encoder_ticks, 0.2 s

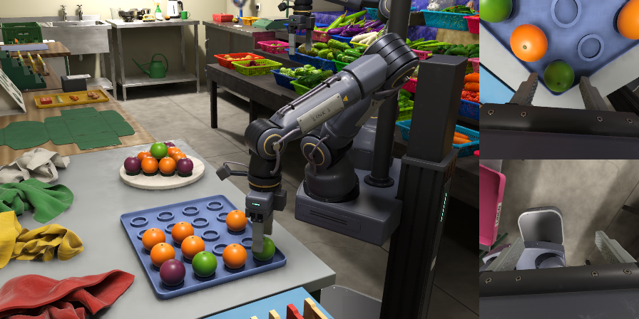R joints -2 6 19 77 -21 104 17, 384 -225 330, 0 0 -100, 0 -100 0, 110. L joints -10 -34 -78 107 -44 64 -41, 24 568 59, 0 0 -100, 29 -96 0, 64. Torso joints 462. Base. Camera -442 1309 586, 54 -76 -37, -81 -58 0
2023,2114,2263,2928,1808,3228,2245,110,1938,1666,1155,3267,1551,2782,1580,64,462,0,0,2048

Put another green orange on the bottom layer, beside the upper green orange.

2023,2114,2263,2928,1808,3228,2245,110,1899,1660,1100,3282,1529,2744,1593,59,462,0,0,2048
